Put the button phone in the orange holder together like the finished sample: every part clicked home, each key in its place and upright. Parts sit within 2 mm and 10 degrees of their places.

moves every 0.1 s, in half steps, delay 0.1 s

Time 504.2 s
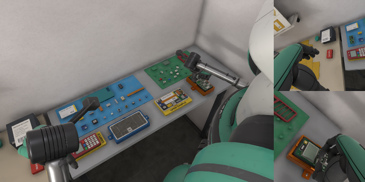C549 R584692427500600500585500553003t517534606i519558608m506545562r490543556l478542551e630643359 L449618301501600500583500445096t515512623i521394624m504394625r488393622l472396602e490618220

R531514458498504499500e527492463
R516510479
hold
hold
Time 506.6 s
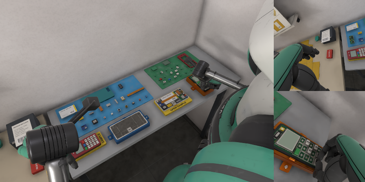C549 R590695419501600500588500547000t518537606i519553608m507543574r490540566l479539559e633643353 L449618301501600500583500445096t515512623i521394624m504394625r488393622l472396602e490618220

R501520498500516500500t500504501
R503526497t500503501
R503530497497504500500
R503530497
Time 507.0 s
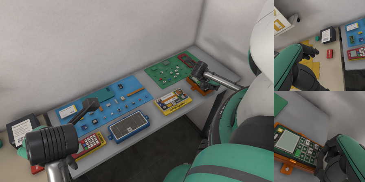C549 R590696419500600501592499540000t517540605i520551606m507543574r490540566l479539559e630644353 L449618300501600500583500445096t515512623i521394624m504394625r488393622l472396602e490618220

hold
hold
R503508497t501495503i499507503
R500488500496498499500t501493503i498509503
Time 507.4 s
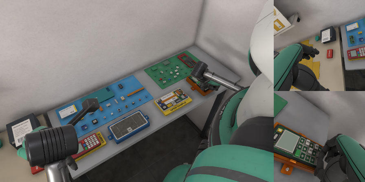C549 R590696419500600501592499540000t518541605i520552606m507543575r490540566l479539559e630644352 L449618300501600500583500445096t515512623i521394624m504394625r488393622l472396602e490618220

R490480515497482500500t500490502i498510502e513492522
R477478533500462500500t500494501
R466484547500444500500t500498500i500502500
R456490560500430500500t500501500i500499500
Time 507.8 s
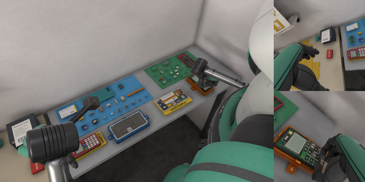C549 R586693424500600500582500557006t518532607i518562608m507543575r490540566l479539559e633643356 L449618301501600500583500445096t515512623i521394624m504394625r488393622l472396602e490618220

R450494568500422500500i500499500e532468563
R448496574502418501500e533462566
R448500574502416501500e528458565
R447502573502414501500e523456565
